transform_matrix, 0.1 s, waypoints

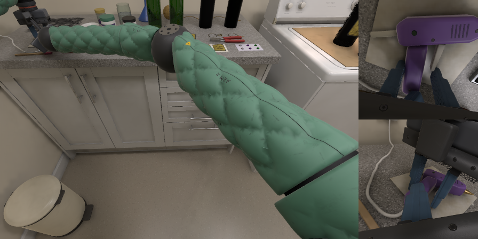R 939 584 197, 68 69 -23, 71 -55 44, 0. L 972 593 174, -7 -2 -100, 20 -98 0, 42. Camera 143 4 503, 67 -4 -74, -5 -100 1
right matrix: -0.175 0.708 0.684 0.939 0.466 -0.552 0.691 0.584 0.867 0.440 -0.234 0.197; gripper: 0.000
left matrix: 0.978 0.200 -0.066 0.972 0.199 -0.980 -0.016 0.593 -0.068 0.003 -0.998 0.174; gripper: 0.042

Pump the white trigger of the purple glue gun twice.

right matrix: -0.169 0.711 0.683 0.939 0.472 -0.549 0.689 0.584 0.865 0.439 -0.243 0.194
left matrix: 0.978 0.196 -0.069 0.973 0.196 -0.981 -0.017 0.588 -0.071 0.003 -0.997 0.173; gripper: 0.053
